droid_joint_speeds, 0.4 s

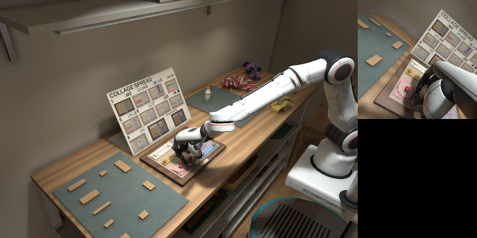R joints -54 25 96 -58 53 69, 519 472 37, 0 0 -100, 100 -2 0, 4, tips 24 49 154, 25 83 157, 9 64 90, -14 61 80, -31 59 73. Torso joints 379. Base. Camera 9 1129 790, 54 -64 -54, -75 -66 3

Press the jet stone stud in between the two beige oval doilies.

[0.00, 0.01, 0.01, -0.01, -0.02, 0.03, 1.00, 0.005, 0.035, -0.019, 0.007, -0.032, -0.021, 0.000, 0.000, 0.000, 0.000, 0.001, 0.002, 0.001, 0.000, 0.002, 0.000, 0.000, 0.000, 0.000]
